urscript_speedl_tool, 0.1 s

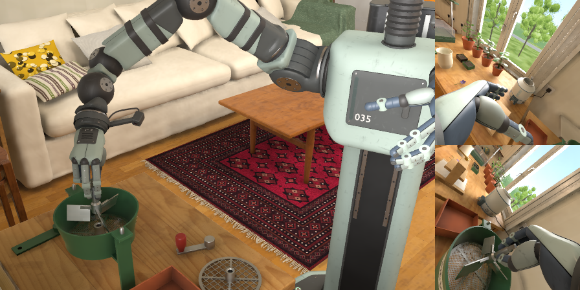R -227 481 712, -4 96 -27, 5 -27 -96, 3, tips 13 29 104, 21 46 105, 5 45 105, -8 36 47. L 230 287 580, -92 38 0, -11 -27 96, 81, tips 13 10 103, 18 -89 104, 3 -89 105, -11 -90 102. Base. Camera 668, 0 47 88, 100 0 0

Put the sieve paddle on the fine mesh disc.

speedl(in_tool([0.000, -0.001, 0.026, 0.08, 0.03, 0.08]), a=5) # right
rq_move(255) # right
set_thumb([0.011, -0.007, 0.000]) # right
set_index([0.000, 0.000, 0.000]) # right
set_middle([-0.005, 0.009, 0.003]) # right
set_ring([0.000, 0.000, 0.000]) # right
speedl(in_tool([0.000, 0.000, 0.000, 0.00, 0.00, 0.00]), a=5) # left
rq_move(0) # left
set_thumb([0.000, 0.000, 0.000]) # left
set_index([0.000, 0.000, 0.000]) # left
set_middle([0.000, 0.000, 0.000]) # left
set_ring([0.000, 0.000, 0.000]) # left
set_base([0.000, 0.000, 0.00])
